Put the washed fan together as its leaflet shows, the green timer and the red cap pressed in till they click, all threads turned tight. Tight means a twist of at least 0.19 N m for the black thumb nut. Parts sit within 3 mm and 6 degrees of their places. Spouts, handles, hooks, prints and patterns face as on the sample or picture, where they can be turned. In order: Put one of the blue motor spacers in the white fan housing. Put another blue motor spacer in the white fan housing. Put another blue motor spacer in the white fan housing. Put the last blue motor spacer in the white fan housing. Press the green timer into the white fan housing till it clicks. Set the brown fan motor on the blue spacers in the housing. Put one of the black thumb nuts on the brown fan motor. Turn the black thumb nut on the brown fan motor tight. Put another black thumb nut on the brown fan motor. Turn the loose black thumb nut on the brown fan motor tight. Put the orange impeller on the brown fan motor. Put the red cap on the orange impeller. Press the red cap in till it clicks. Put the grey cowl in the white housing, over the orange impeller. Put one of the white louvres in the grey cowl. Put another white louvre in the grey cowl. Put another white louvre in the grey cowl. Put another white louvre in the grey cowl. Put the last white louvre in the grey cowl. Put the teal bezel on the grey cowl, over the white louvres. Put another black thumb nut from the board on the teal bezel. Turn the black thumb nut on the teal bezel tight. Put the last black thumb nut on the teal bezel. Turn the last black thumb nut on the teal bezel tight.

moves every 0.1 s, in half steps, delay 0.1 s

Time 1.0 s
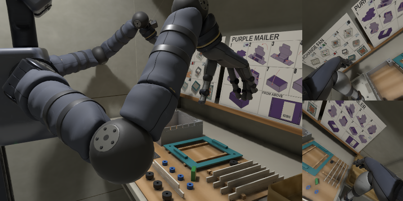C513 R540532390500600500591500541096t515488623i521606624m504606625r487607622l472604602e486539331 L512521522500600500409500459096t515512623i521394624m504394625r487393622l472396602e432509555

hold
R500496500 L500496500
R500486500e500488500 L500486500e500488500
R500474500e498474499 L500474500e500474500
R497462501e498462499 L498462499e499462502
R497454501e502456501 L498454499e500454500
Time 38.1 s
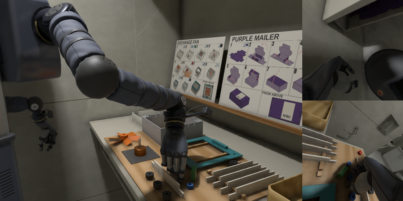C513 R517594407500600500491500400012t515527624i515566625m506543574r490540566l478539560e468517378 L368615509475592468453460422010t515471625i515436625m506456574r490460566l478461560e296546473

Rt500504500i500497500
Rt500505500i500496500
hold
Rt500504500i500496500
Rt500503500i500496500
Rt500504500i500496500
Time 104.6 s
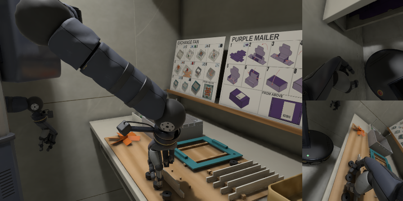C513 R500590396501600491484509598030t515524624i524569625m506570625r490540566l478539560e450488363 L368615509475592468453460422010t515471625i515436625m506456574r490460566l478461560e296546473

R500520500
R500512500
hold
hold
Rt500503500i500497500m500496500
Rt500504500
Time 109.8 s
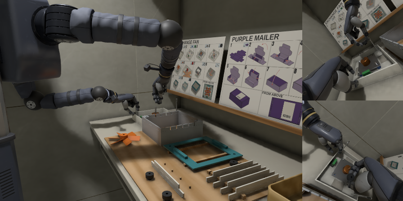C513 R506567545503600492462509592017t515529624i523562625m506562626r490543556l478542551e512492453 L474584551540587530430550448009t515470625i515436625m506456574r490460566l478461560e356559524

R502514604501494498500e465524601 L498530504t500495500i500505500
R501532574e465530579 L497520501t500495500i500504500e499498506
R500558540e469538549 L496510498t500495500i500505500
R502578514e475544528 Lt500495500i500505500
R501570507 Li500500499
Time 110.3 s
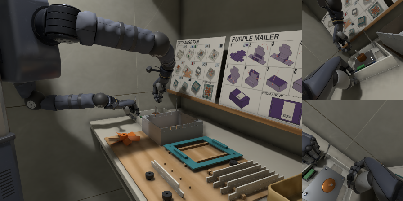C513 R506574568503600492459509591017t515529624i523562625m506562626r490543556l478542551e503500479 L475591551540587530430550449000t515462625i516442626m506456574r490460566l478461560e357559524

R499546506t500513497m499491496 Lt502480491i504520491m500500499r500500498l501500498
R499522506 L497508510t505462478i508537477m500500497r500500497l501500497e498498508
R497508505 L497510510t509452464i511547463e500496513
L497512514t510457467m500500497r500500497l501500497
R498504513 L496502512498500499500t511459469i510547462m500500497r500500497
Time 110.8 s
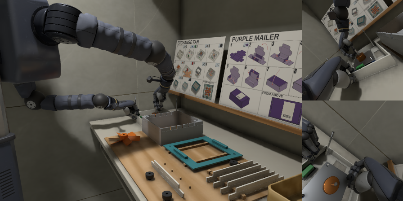C513 R506584568503600492459508591017t515529625i523562625m506561625r490543556l478542551e500506482 L475592550540587529430550448000t512455622i517444625m506456572r490460564l479461557e357559525

Lt512461471i512548462m500500497l501500498
Lt511463473m500500497r500500497l500500498
hold
Lt512463473m500500497r500499497l500500498
R497504510 L497504510498500499500
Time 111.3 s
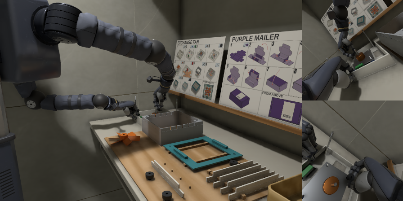C513 R507584568504600492459508591017t515529625i523562625m506561625r490543556l478542551e499506482 L475592549540587529431549448000t512452621i516442625m506456568r490460560l479461554e357559525

Lm500500497r500499498l500499498e501504485
Le500500500
Lm500499497r499499498
hold
L499502506i512550461r499499499l500499499
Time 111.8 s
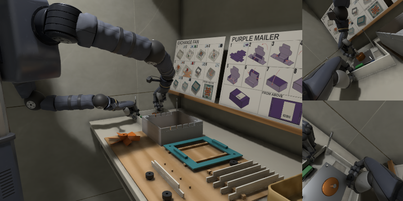C513 R507585569504600492459509591017t515529625i523562625m506561625r490543556l478542551e500506482 L474592550540587528431549447000t512452621i516441625m507456564r490459557l479460552e357560524

Le502504479
Le503506463
Lt512464474r500498499
hold
hold
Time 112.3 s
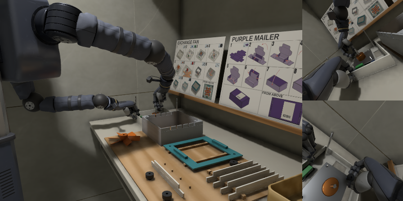C513 R506585569504600492459509591017t515529625i523562625m506561625r490543556l478542551e499506482 L474592550540587528431549447000t513452621i517441625m507455563r490458556l478459551e357560519

hold
L499506502
L499510502e500500509
L499514502e499498515
L499520502t513465475i513550461l500499500e500498513
R502502501 L499522502e501498512
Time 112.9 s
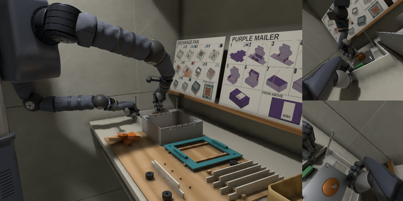C513 R506585569504600492459509591017t515529625i523562625m506561625r490543556l478542551e499506482 L474593550541587528431550447000t513451620i516441625m507455563r490457556l478459551e357560521

L499524502e501498512
Lt513468478i514552460e503498508
hold
hold
Le503502490
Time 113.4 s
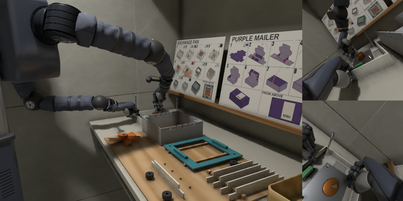C513 R506585569504600492459509591017t515529625i523562625m506561625r490543556l478542551e499506482 L474593550541586529431550448000t513449619i516439625m507455563r490457556l478458551e357560523

Le504506470
Le506506456
Le507506454
Lt514470479i515553459
hold
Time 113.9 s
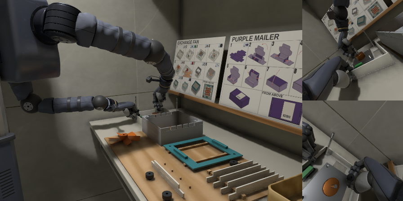C513 R506585569504600492459509591017t515529625i523562625m506561625r490543556l478542551e499506482 L474593550541586529431550448000t513449619i516439625m507455563r490457556l478458551e357561515

hold
R505504503
R507506504
hold
hold
hold
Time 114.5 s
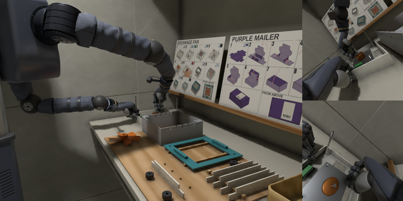C513 R507585569504600492459509591017t515529625i523562625m506561625r490543556l478542551e499507482 L474593550541586529431550448000t513449619i516439625m507455563r490457556l478458551e357561514

hold
R504504502
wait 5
R504504504
R504506504
hold
hold
hold
R504506502504500500500
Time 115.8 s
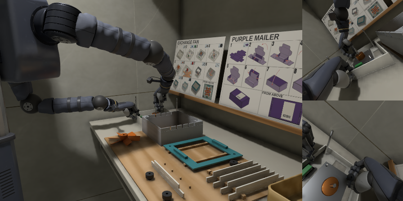C513 R507586570504600492459509591017t515529625i523562625m506561625r490543556l478542551e499507482 L474593550541586529431550448000t513449619i516439625m507455563r490457556l478458551e357561514

R503510499508500502500
R503514499
R504516502
R503518504500500500500
R502516501
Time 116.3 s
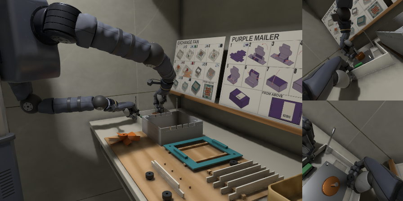C513 R507588570503600495459505591017t515529625i523562625m506561625r490543556l478542551e499509481 L474593550541586529431550448000t513449619i516439625m507455563r490457556l478458551e357561514

R504510502
hold
hold
R503506504500520500500
R503506504500542500500
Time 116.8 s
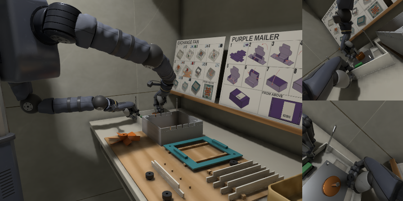C513 R507589570504600496459505591017t514529625i523562625m506561625r490543556l478542551e498510481 L474593550541586529431550448000t513449619i516439625m507455563r490457556l478458551e357561514

R504506502500548500500e519462489
R504506502500548500500
R504506502500548500500
R504506502499546502500 Lt513471480i515553458
R504508502499548502500e500482509
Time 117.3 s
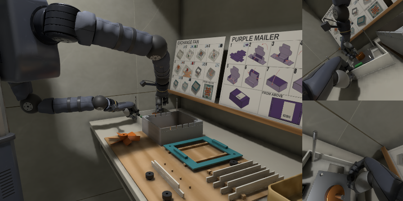C513 R507589570502600495500505600017t513529625i523561625m506561625r490543556l478542551e502501479 L474593550541586529431550448000t513449619i516439625m507455563r490457556l478458551e357561514

R502508501499552502500e499504502
R502506501498554499500e497526492
R504506502498554499500e494540490
R504506500500568500500
R504506500500590500500
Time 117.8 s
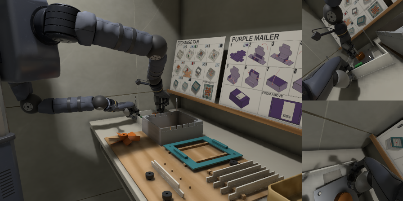C513 R507589570499600494547506588017t513529624i523561625m506561625r490543556l478542551e502503479 L474593550541586529431550448000t513449619i516439624m507455563r490457556l478458551e357561514

R504506500500602500500
R504506500498606499500m500493497
R503506499497592501500t501506499i500498500m500496499e451518563
R503506499497568501500t501500500i500501500m500501500
R500504500500528500500t500498500i500502500m500501500
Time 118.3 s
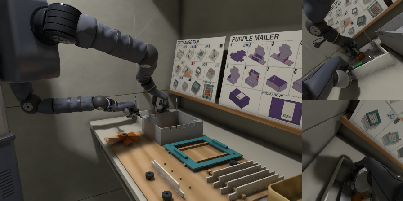C513 R507589569495600498598506520017t513529625i524561625m506561625r490543556l478542551e492510490 L474593550541586529431550448000t513449619i516439624m507455563r490457556l478458551e357561514

R498502499502482501500t500497500i500503500m500503500
R500502500501438503500t500496500i500504500m500503500
R501502503499404502500e548480439
R503502504499396502500m500502500
R504500502499402502500t501499500m500502500r500499501l500499501e534472459
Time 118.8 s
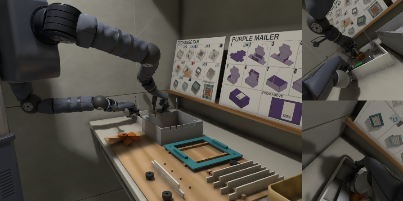C513 R507589569495600497588506548026t513525625i524566625m505566626r490543556l478542551e497508485 L474593550541586529431550448000t513449619i516439624m507455563r490457556l478458551e357561514

R502502501499410502500t501500500i500501500r500500503
R504502502499426502500t502501500r500500504l500498505
R505504503499440502500m501500500r500499503e506486496
R504500504499446502500r500499503
R503500504500446500500r500497504
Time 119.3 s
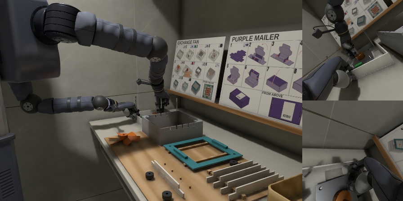C513 R507589569498600493529508595027t514525625i524567625m506568626r490543560l478540555e502503478 L474593550541586529431550448000t513449619i516439624m507455563r490457556l478458551e357561514

R504504502500446500500r500498504l501500502
R504506502500444500500
R501504503500442500500r500500502e482540509
R501504503498442499500t501502500m500498500r500500502l500500503
R502504501498444499500t501506500i500496501m500494500
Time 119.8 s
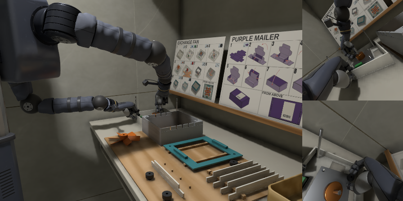C513 R507589569502600493478508597027t514525625i524567625m506567626r490540564l479540557e500509479 L474593550541586529431550448000t513449619i516439624m507455563r490457556l478458551e357561514

R502504501498444499500i500496501
R502506501498474499500t500506500i500495500m500494500
R504504502500518500500t500500499i500492499m500499499
R504504502500546500500t500503499i500497499m500498499
R504504500500558500500t501508498i499496499m500496498r500500499l501500499
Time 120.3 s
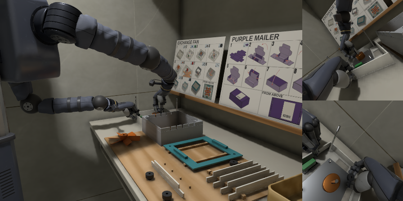C513 R507589569505600492453509588019t515528625i524563626m506563626r490540566l478539560e496512483 L474593550541586529431550448000t513449619i516439624m507455563r490457556l478458551e357561514

R504504500500562500500t501514497i499495498m499492497r500500497l501500497
R504504502500562500500t502515496i498494498m499491497
R504504502500560500500t501512497i499494498r500500497e511490488
R504504502501560503500t501510498i499496499m500493498r500500497l501500498e503512486
R504504502499562502500l501500498e494530486
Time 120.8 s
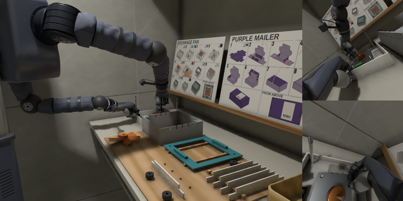C513 R507589569500600491507509599017t515530624i524562625m506563626r490540563l479540557e501508477 L474593550541586529431550448000t513449619i516439624m507455563r490457556l478458551e357561514

R504504502500566500500t501511497i499495499m500492497r500500497l500500498e485544490
R504504502500586500500t502512496i499494498m500491496r500500497l500500498e470560501
R504504500499606502500t502514496i499493498l500500498
R504504500498616499500m499490496r500501498l500501498
R502504501498612499500t501510497i499495498m499493497l500500499
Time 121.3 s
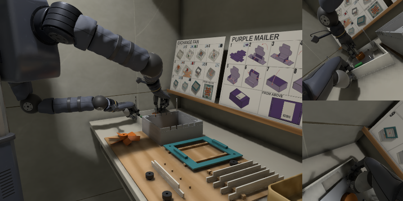C513 R507589569493600495573509568017t516531624i524562626m507563626r490539559l479540554e496519477 L474593550541586529431550448000t513449619i516439624m507455563r490457556l478458551e357561514

R502504501498590499500t500504499i499499499m500498499r500500501
R502504501498560499500t500499500i500501500m501501500l500499501
R502502501500510500500t500498500i500502500m500503500
R502502501499464502500t500497500i500503500m500503500
R502502501499422502500t500496500i500504500m500504500e543488450
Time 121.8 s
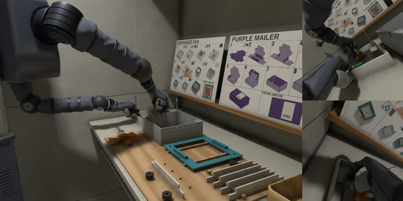C513 R507589569492600499599508509020t516529625i524563626m507565626r491540559l478539554e487523488 L474593550542586529431550448000t513449619i516439624m507455563r490457556l478458551e357561514

R504502502500396500500i500504500
R503502504500394500500
R501504503499400502500r500500502l501500502e537472462
R501502503501410503500t499500500i499500500m500499500l500500503
R503500504502422501500l500500503
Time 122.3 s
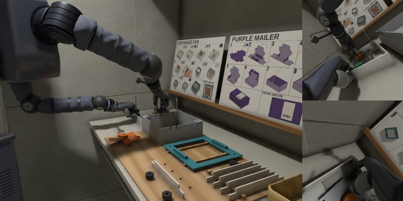C513 R507589569495600492557509581028t516525625i524568626m507569626r491540560l479539554e498518475 L474593550541586529431550448000t513449619i516439624m507455563r490457556l478458551e357561514

R503500504502428501500r500500502l500500503
R503500504502432501500r500500502
R503502504502432501500
R504506502500430500500r500500502l500500502
R502506501500432500500t500503500i500497500m500496500r499501503
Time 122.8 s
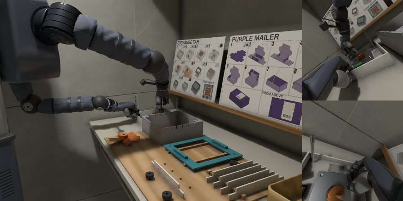C513 R507589569501600491492509599028t515525625i523568626m507568626r491540563l478539558e499516475 L474593550541586529431550448000t513449619i516439624m507455563r490457556l478458551e357561514

R501504503500436500500t500506500i500495500m500494500
R503502504500444500500i500494500m500494500
R503502504500482500500t500505500i500494500m500499499
R502504501498526499500t500502499i500498499m500497498e516496477
R503504499498554499500t501508497i500497498m499496498r500500499l501500498
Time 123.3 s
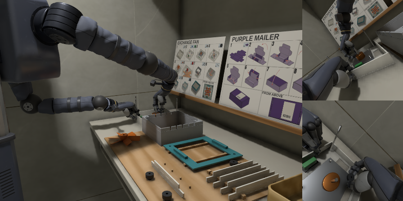C513 R507589570505600493448508585020t515528625i524564626m507563626r490540566l478539560e493517484 L474593550541586529431550448000t513449619i516439624m507455563r490457556l478458551e357561514

R504504500500566500500t502512496i499495498m499493498r500500497
R504504502502570501500t503513496i499493498l501501497
R502502501502570501500m500493498r500500497e509512469
R502502501499572502500t502512497r500500497l501500497e491538478
R501502503499576502500l500500498e475552487
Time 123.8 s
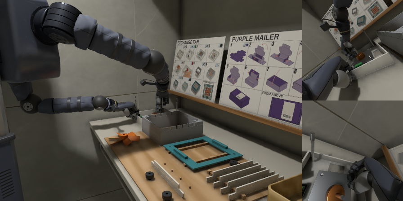C513 R507589569500600492504508600017t515531624i524564625m506563625r490540563l479540557e499517474 L474593550541586529431550448000t513449619i516439624m507455563r490457556l478458551e357561514

R500502504500584500500r500500497l500500498e458566499
R501504503500600500500r500501497l500500498e445566517
R502504501499612502500
R502504501499618502500t503512497r500501497l500501498
R502504501498606499500t502507499i499496499m500496499r500500499l500500499
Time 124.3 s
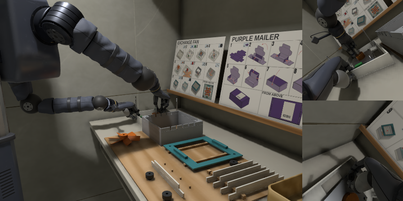C513 R507589569493600495579509561017t514531624i524563625m506563626r490541559l479540554e488531476 L474593550541586529431550448000t513449619i516439624m507455563r490457556l478458551e357561514

R501502503498582499500t500501500i500499500m500499500r500499501l500500501
R501502503497542501500t500499500i500502500m500502500
R501502503497492501500t500498500i500503500m500503500
R501504503497446501500t501497500i500504500m500504500
R502504501499410502500m500503500e548496439
